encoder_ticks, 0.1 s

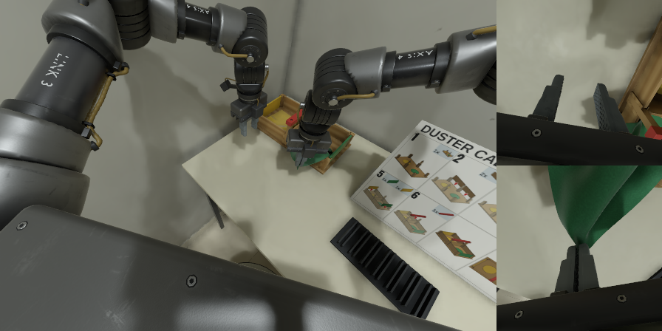R joints 107 5 -115 99 -64 14 -8, 498 -51 119, 0 1 -100, 19 -98 -1, 2. L joints 110 13 -119 88 -67 20 43, 571 135 150, 1 0 -100, 86 -52 0, 40. Torso joints 758. Head 15 55. Camera 120 19 593, 56 15 -82, 26 -97 0
3270,2104,735,3169,1324,2207,1960,2,3298,2191,699,3045,1289,2275,2542,40,758,2216,2672

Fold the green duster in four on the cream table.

3272,2100,740,3221,1330,2187,1933,2,3298,2192,699,3046,1289,2275,2542,40,758,2216,2672
